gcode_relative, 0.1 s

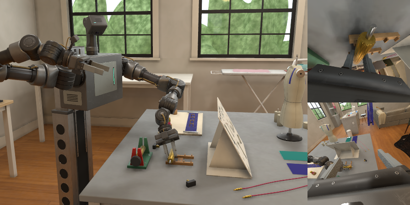R 396 -403 1189, 87 37 -32, 39 -92 2, 110. L 558 -95 750, 45 -50 -74, 89 25 38, 27. Camera 1074 -1392 1326, -41 88 -22, 91 42 -1

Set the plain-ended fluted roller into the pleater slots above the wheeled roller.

T2 G91 G1 X-5.6 Y-2.7 Z14.0 A-0.2 B0.8 C0.1 S16.3
